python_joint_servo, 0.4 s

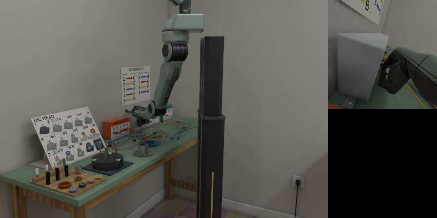R joints 62 27 57 -55 -46 92, 321 -698 42, 13 -47 -87, -53 -77 34, 0, tips 20 43 128, 24 67 131, 8 54 76, -13 51 67. Torso joints 758. Base. Camera 133 1633 586, 0 -98 -18, -100 0 0
arm.servo_j([1.079, 0.466, 0.997, -0.953, -0.808, 1.611])
arm.gripper.move(0.000)
arm.move_thumb(0.020, 0.043, 0.128)
arm.move_index(0.024, 0.067, 0.131)
arm.move_middle(0.008, 0.054, 0.076)
arm.move_ring(-0.013, 0.051, 0.067)
torso.move(0.758)
base.move(0.000, 0.000, 0.000)

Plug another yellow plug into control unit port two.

arm.servo_j([1.078, 0.471, 0.986, -0.958, -0.806, 1.618])
arm.gripper.move(0.002)
arm.move_thumb(0.021, 0.039, 0.128)
arm.move_index(0.025, 0.071, 0.131)
base.move(0.000, 0.000, -0.001)
